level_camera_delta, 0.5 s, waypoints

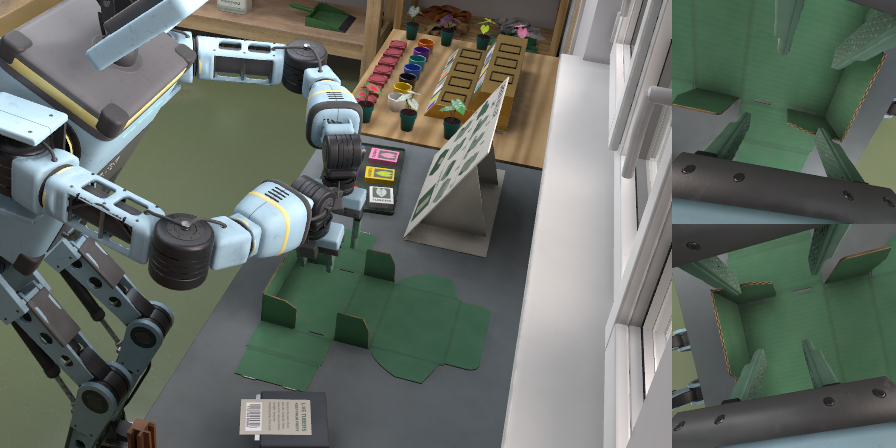R 41 1035 1402, 11 94 33, 96 -1 -28, 46. L 75 1027 1488, -1 100 0, -96 -1 27, 81. Base. Camera 1108, 4 55 83, 100 -8 0

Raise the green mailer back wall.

R435495525500500501490 L501504501500500499499 B500500500
